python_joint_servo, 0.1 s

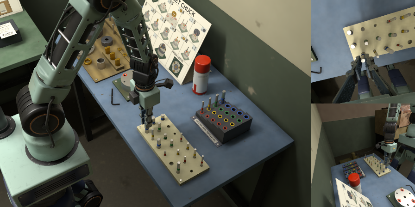R joints 9 29 17 135 -25 18 31, 363 44 61, 1 1 -100, 0 -100 -1, 12. Torso joints 399. Base. Camera -52 -704 1080, 35 58 -74, 85 -52 -1
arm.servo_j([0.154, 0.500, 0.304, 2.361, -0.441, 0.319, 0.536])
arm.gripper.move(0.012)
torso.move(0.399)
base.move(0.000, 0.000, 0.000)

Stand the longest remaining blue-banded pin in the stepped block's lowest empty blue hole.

arm.servo_j([0.158, 0.494, 0.309, 2.362, -0.438, 0.324, 0.533])
arm.gripper.move(0.000)
